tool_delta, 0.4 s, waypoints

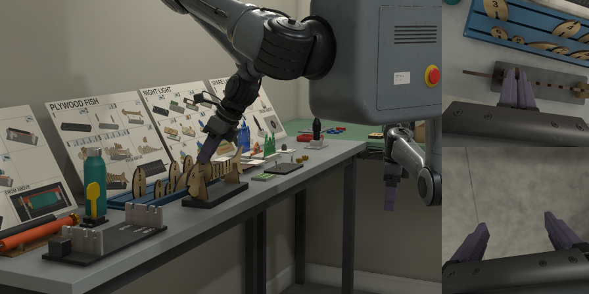R 496 509 2098, -4 100 8, 28 -6 96, 94. L -45 335 1886, -47 86 20, 40 0 92, 5. Base. Camera 1321, 0 16 99, 100 1 0

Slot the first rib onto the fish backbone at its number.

R500500500 L494500509500500500495 B500500500
